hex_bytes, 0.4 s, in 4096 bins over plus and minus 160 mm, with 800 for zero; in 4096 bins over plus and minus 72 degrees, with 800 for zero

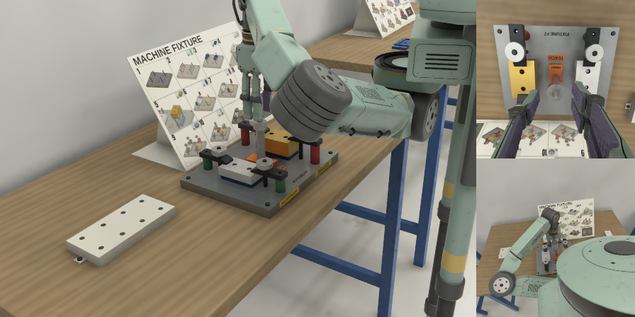R 25 414 1054, 0 100 0, -59 0 -81, 46. Base. Camera 581, -3 45 89, 100 6 0

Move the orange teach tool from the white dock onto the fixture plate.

A6280956A8008008007FE800800800
